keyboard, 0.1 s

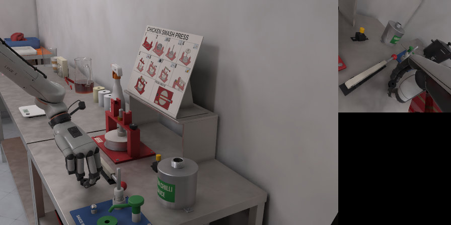R -261 591 1034, -1 100 0, 77 1 -64, 29, tips 22 41 177, 34 93 178, 9 91 178, -14 57 94, -30 55 84. Base. Camera 615, 1 33 95, 100 -2 0

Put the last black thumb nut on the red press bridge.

> x9 index 0 -2 0 middle 0 -2 0
